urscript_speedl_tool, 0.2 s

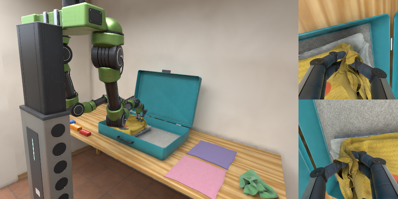R -33 505 1402, 20 93 30, -56 36 -74, 0, tips 0 -6 140, 12 11 145, -12 11 145. L -199 505 1517, 20 93 30, 78 -34 52, 3, tips 0 7 141, 12 -13 146, -12 -12 145. Base. Camera 636, 1 23 97, 100 -6 0

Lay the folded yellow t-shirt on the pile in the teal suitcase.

speedl(in_tool([0.005, -0.031, 0.051, -0.24, 0.03, -0.03]), a=5) # right
rq_move(255) # right
set_thumb([0.000, 0.000, 0.000]) # right
set_index([0.000, 0.000, 0.000]) # right
set_middle([0.000, 0.000, 0.000]) # right
speedl(in_tool([0.016, 0.029, 0.050, 0.19, -0.04, -0.03]), a=5) # left
rq_move(255) # left
set_thumb([0.000, 0.000, 0.000]) # left
set_index([0.000, 0.000, 0.000]) # left
set_middle([0.000, 0.000, 0.000]) # left
set_base([0.000, 0.000, 0.00])
